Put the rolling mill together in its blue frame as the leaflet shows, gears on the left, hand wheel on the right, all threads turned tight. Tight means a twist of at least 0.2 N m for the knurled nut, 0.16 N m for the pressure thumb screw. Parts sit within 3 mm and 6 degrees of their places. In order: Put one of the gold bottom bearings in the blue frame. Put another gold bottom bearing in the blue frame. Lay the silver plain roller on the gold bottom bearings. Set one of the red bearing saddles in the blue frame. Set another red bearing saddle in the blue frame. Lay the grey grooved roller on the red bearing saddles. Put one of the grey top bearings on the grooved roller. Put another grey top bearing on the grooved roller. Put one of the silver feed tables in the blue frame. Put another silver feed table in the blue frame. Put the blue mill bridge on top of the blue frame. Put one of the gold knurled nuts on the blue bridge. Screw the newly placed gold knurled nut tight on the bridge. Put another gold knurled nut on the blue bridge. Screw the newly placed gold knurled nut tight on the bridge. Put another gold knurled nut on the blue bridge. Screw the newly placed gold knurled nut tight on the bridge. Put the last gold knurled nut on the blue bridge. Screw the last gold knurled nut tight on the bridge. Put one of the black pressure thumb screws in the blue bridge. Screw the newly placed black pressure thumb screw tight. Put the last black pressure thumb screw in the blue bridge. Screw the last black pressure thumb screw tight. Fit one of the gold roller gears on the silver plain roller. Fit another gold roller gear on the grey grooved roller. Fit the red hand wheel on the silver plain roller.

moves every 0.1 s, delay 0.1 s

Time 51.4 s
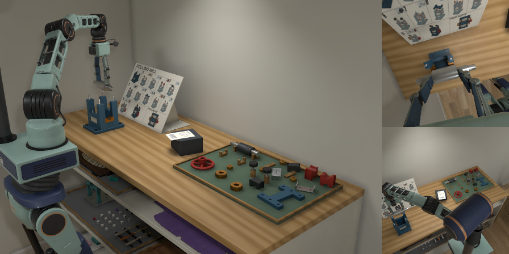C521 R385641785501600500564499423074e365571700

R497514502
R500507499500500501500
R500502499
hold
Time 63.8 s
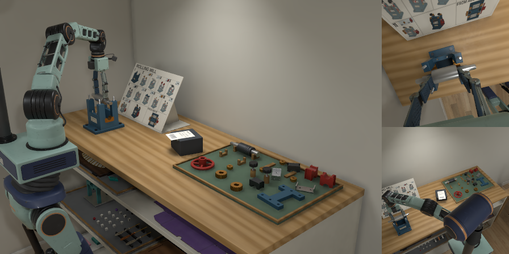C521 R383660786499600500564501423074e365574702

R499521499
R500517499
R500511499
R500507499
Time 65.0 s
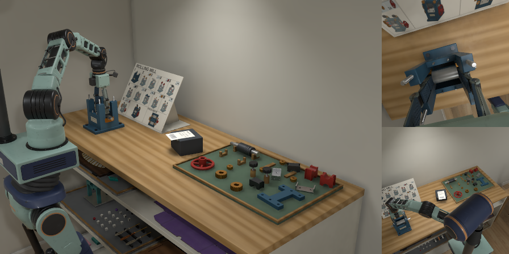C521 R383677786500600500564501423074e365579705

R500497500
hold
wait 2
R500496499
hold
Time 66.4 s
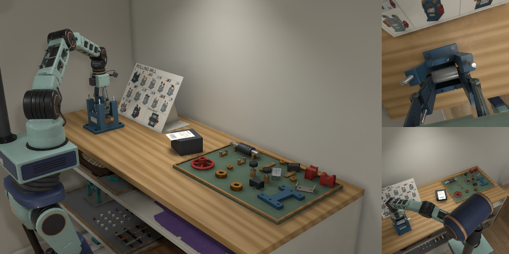C521 R383677786499600500564501423075e365579704

hold
hold
R500501500
R500494499
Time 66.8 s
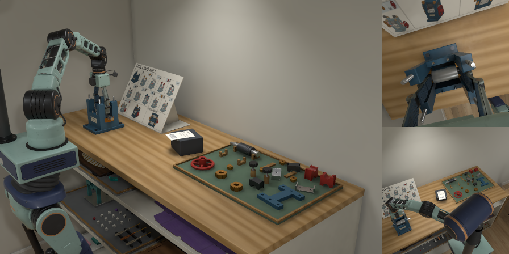C521 R383677786499600500564501423085e365579704

R500484499
R500468500500500499500
R499455500
R499453500
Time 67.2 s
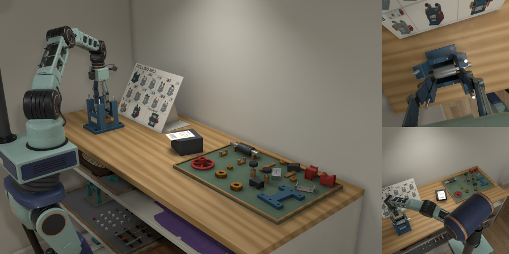C521 R383664786500600501564500423085e365574702

R500459500
R501472500
R500483500
R500492500
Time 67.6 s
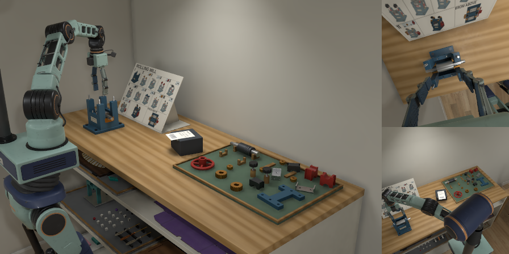C521 R383650785500600501564500423085e366571700

hold
hold
hold
hold
R500500501
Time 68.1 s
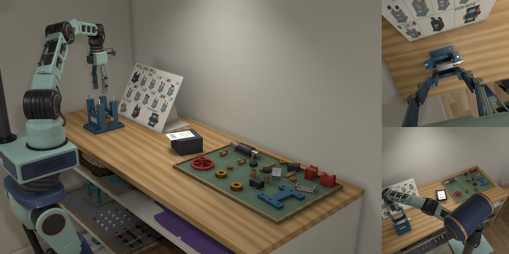C521 R383650785500600500564500423085e366571700

R500501502
hold
hold
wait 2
B500497500
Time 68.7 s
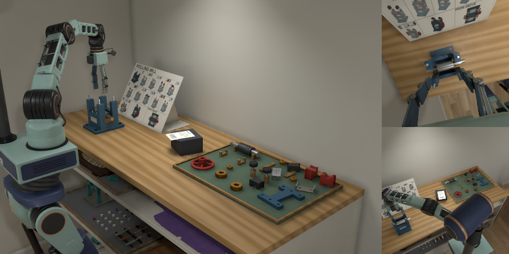C521 R383650786500600500564500423085e366572700

B500494500
B500490500
B501487500
B501484500
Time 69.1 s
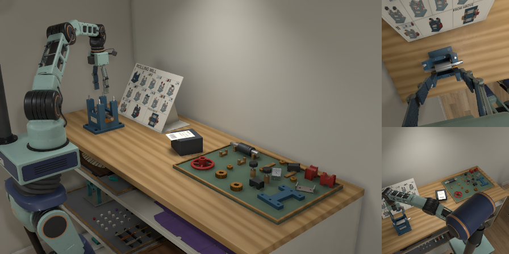C521 R385650783500600500564500423085e368572697

B500481500
B500478500
B501475500
B501473500
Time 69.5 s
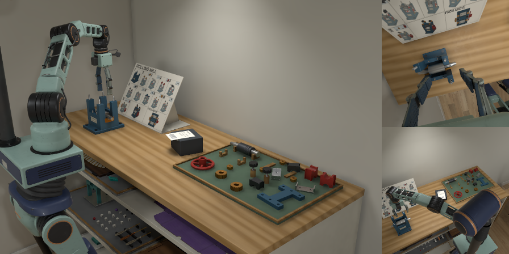C521 R391650777500600500564500423085e373572692

R500500500 B501470500
B501468500
B501467500
B501465500
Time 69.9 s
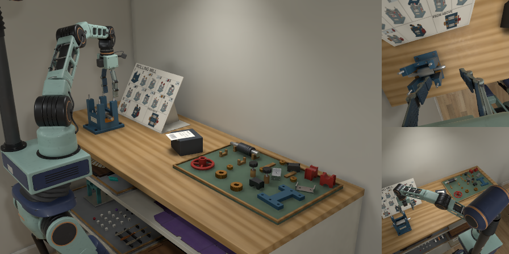C521 R400650767500600500564500423085e381572682

B501464500
B501462500
B501461500
B501461500
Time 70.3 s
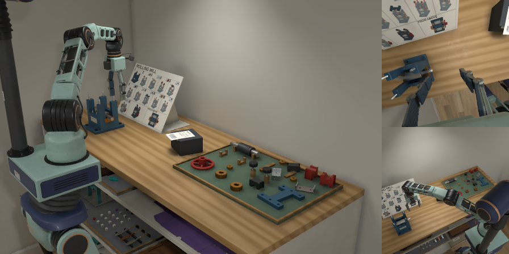C521 R412650753500600500564500423085e395572667

B501462500
B501462500
B501462500
B501463500
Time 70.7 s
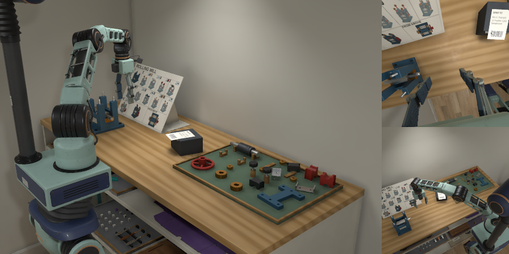C521 R421650741500600500564500423085e403571657

B501464500
B501465500
B501467500
B501469500
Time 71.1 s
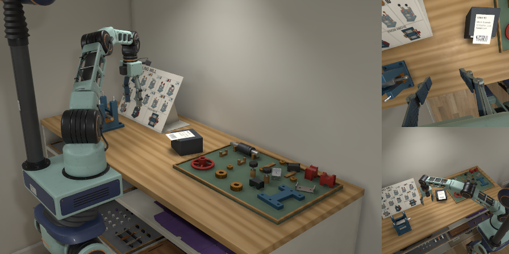C521 R433650728500600500564500423085e416571642

B501471500
B501474500
B501476500
B500479500
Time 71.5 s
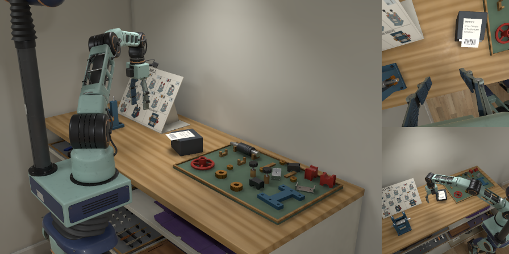C521 R441650719500600500564500423085e424571633

B500482500
B500485500
B501488500
B501491500
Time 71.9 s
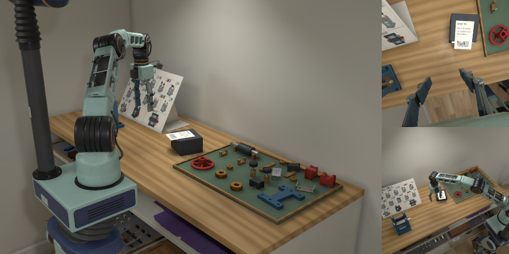C521 R445650714500600500564500423085e428571628

B500494500
hold
hold
hold
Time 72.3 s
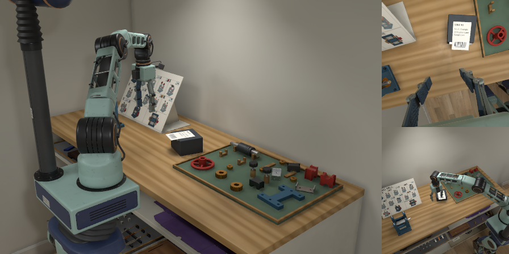C521 R446650713500600500564500423085e429571627

hold
hold
R507501496501500500500
R516502490502499499500
R531504481503499498500
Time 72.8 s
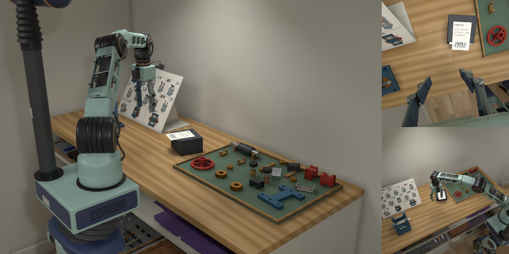C521 R448650712501600501564501423085e429568625

R542505474504498497497
R551507469504498496500
R552507468504498496496
R554507467505498496500
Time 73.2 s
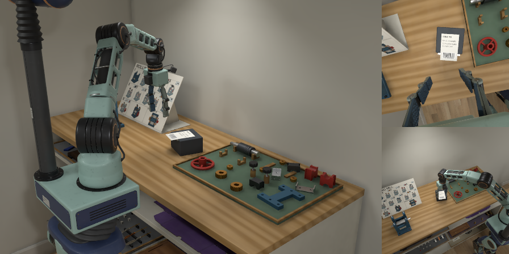C521 R464653702505600507566502425082e433560618

R554507467505498496500
R554507466504498496500
R553507467504497496497
R553507468505497496500
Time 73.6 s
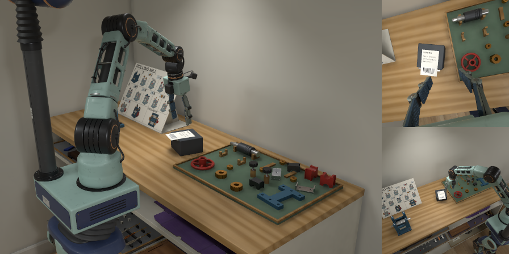C521 R491656685510598515569504428078e444550606

R553507467505498496500
R554508467504498495500
R554508468504498495497e521498487
R553508468505498496500
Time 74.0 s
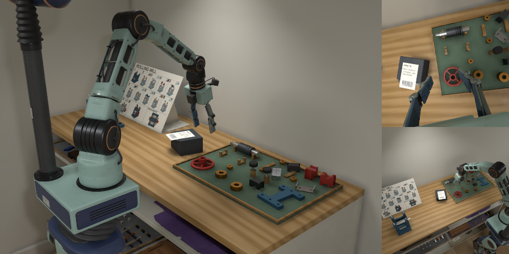C521 R515660671516596523572505431075e454548599

R554508467505498496500
R554507466505498495500
R553507467504498495497
R554507467504499495500
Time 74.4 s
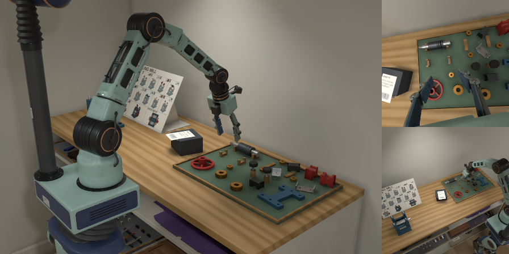C521 R539663657521593531575505434072e468550591

R554508468505498496500
R554508467505498496500
R554508467505498495497
R554508467505498495500
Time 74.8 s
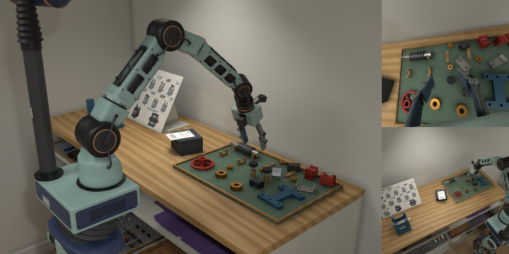C521 R560666644525590536577504436071e480554583

R553508467505498495500
R554507467505499495500e531523473
R554507468505499495497e530527474
R554508468505498494500e530531472
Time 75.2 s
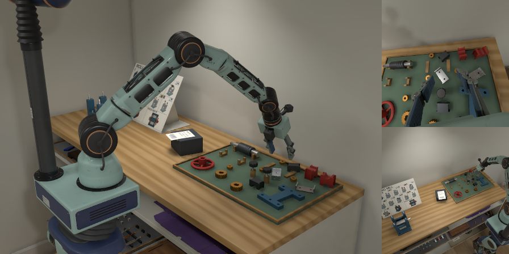C521 R587670628531584544579503439066e498566568

R552508468505498494500
R545507473504499495500
R538506477503499496500
R528504484503499497500
